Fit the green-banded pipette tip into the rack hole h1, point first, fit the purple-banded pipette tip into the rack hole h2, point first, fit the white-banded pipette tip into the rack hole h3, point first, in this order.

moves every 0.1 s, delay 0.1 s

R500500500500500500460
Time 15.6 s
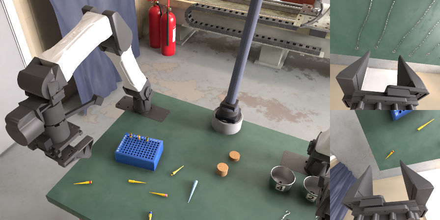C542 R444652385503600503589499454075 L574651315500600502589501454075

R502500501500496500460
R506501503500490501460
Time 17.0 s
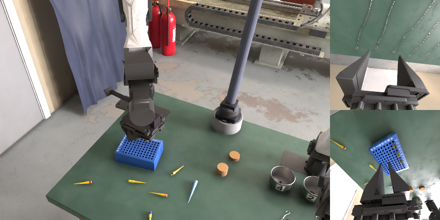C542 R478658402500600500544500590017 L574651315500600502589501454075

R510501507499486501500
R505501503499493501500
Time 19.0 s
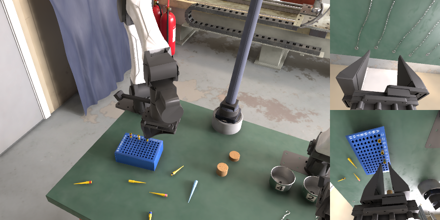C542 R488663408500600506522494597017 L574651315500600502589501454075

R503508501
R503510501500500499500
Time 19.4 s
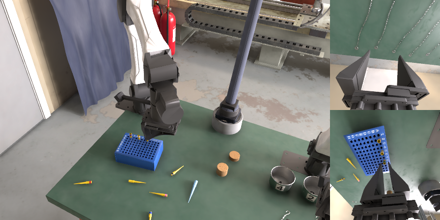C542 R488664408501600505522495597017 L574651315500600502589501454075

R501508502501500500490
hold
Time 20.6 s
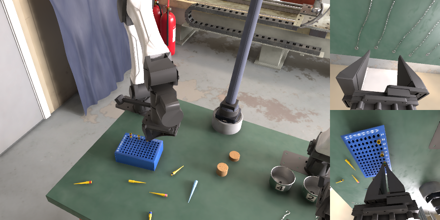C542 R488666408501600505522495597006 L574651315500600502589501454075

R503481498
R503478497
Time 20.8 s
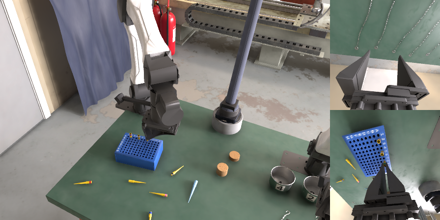C542 R488664408501600506522494597006 L574651315500600502589501454075

R503474498
R501471498
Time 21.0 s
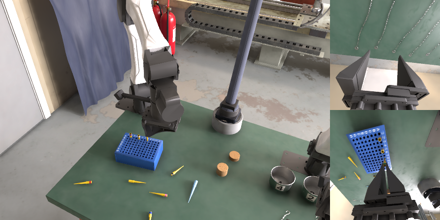C542 R488661408501600505522495597006 L574651315500600502589501454075

R491473494
R481479489500500499500
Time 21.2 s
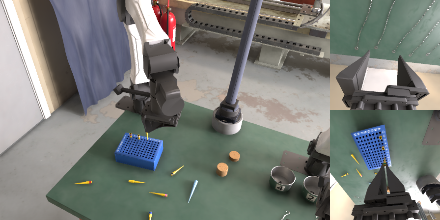C542 R488656407501600505522495597006 L574651315500600502589501454075

R473486485
R471492484500500498500
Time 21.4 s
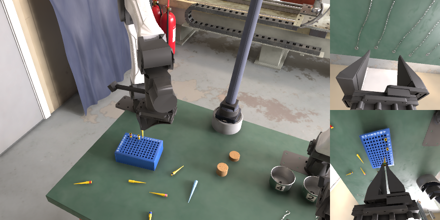C542 R483652405501600505523495597006 L574651315500600502589501454075

R472498482
R474501481499500499500
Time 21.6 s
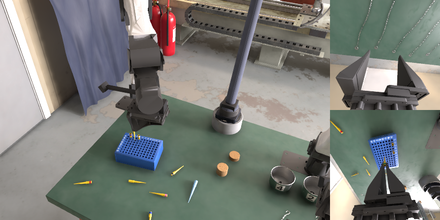C542 R478651402502600504523495597006 L574651315500600502589501454075

R478503483499500499500
R482505487
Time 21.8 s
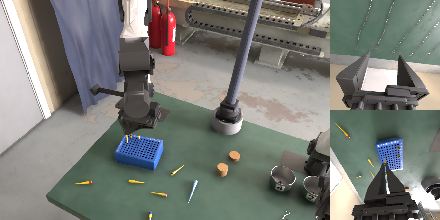C542 R473652399502600504523495597006 L574651315500600502589501454075

R487509493500500499500
R492513498501500499500
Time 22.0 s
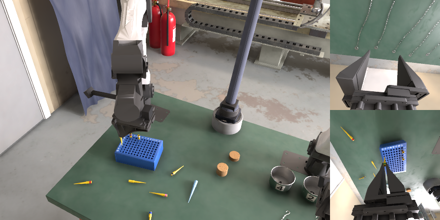C542 R470653398502600504523495597006 L574651315500600502589501454075

R497513500
R499511502
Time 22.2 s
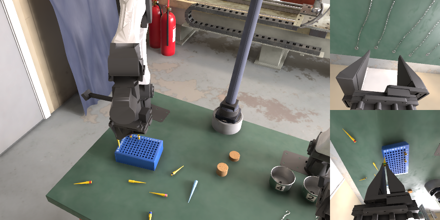C542 R469654397503600504523496597006 L574651315500600502589501454075

hold
R500506501
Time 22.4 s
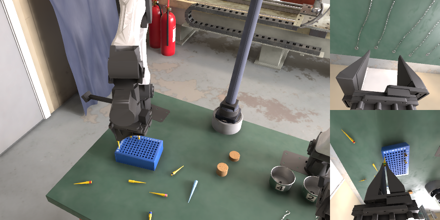C542 R469655397503600504523495597006 L574651315500600502589501454075

hold
hold
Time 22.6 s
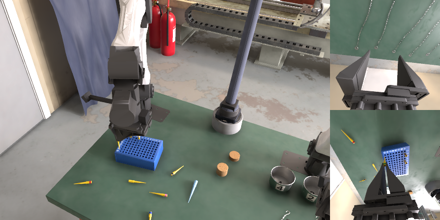C542 R469656397503600504523495597006 L574651315500600502589501454075

hold
R502502497502499503500
R504503495502499506500
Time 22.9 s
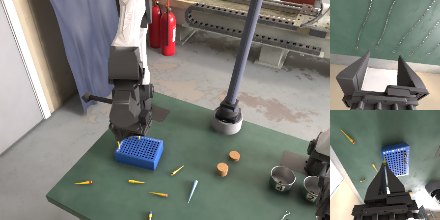C542 R469656397502600504523495597006 L574651315500600502589501454075

R503506497503499506500
R503510500
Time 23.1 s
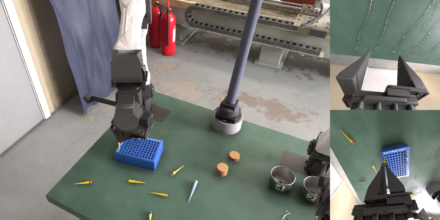C542 R469657397498600507523494597006 L574651315500600502589501454075

R501511501501500502500
R500511502
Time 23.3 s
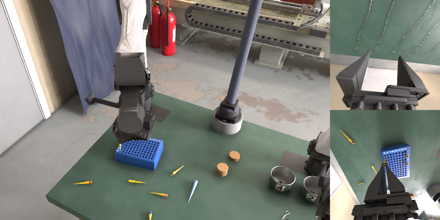C542 R470658397497600507522494597006 L574651315500600502589501454075

R500507501
R500505501
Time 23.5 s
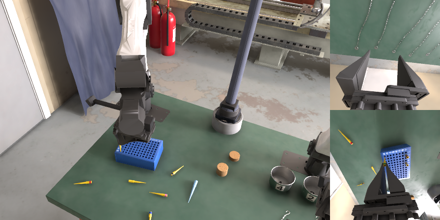C542 R470659397496600507522494597006 L574651315500600502589501454075

hold
hold
hold
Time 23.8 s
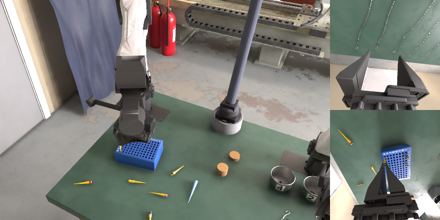C542 R470660397496600507522494597006 L574651315500600502589501454075

R499508502
R498513502
R498517502
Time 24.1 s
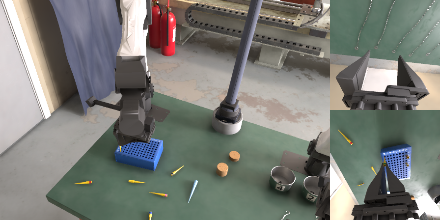C542 R470660397496600507522494597006 L574651315500600502589501454075

R499518501
R499516501
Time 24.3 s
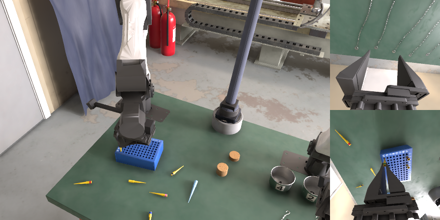C542 R469663397496600508523493597006 L574651315500600502589501454075

R498512501
R499508501
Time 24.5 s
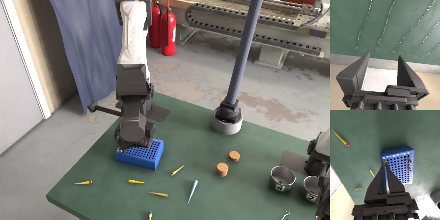C542 R469666397496600508523493597006 L574651315500600502589501454075

R499505501501499501511
hold
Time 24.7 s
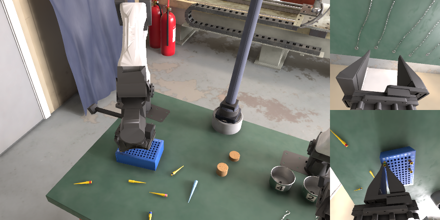C542 R470667397496600507522494597006 L574651315500600502589501454075

hold
R499504501501500500500
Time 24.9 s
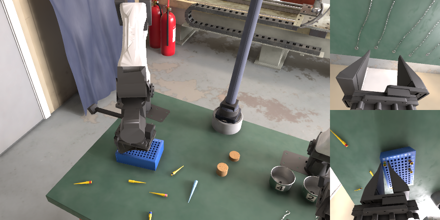C542 R470667397496600508522494597017 L574651315500600502589501454075

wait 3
R499504501
hold
hold
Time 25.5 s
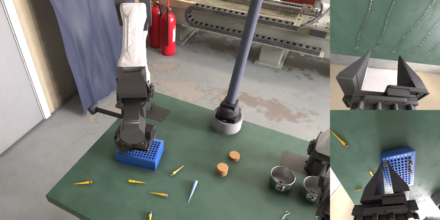C542 R469667397496600508523493597017 L574651315500600502589501454075

hold
R499493500500500500500
R500484501499500500500
R503477504498500499500
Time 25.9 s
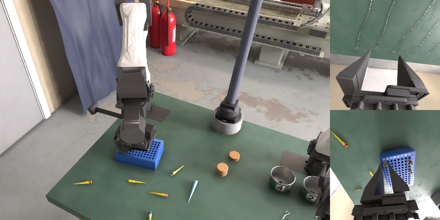C542 R469667398496600508523493597017 L574651315500600502589501454075

R507476509497500498500
R510482519497500497500
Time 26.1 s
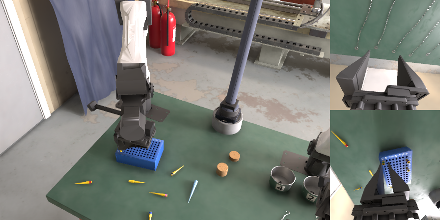C542 R470663399497600509522492597017 L574651315500600502589501454075

R512491527498500496500
R512498531
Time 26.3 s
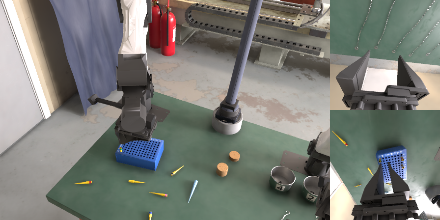C542 R471660402498600507522494597017 L574651315500600502589501454075

R512502528501500497500
R510506520500500497500
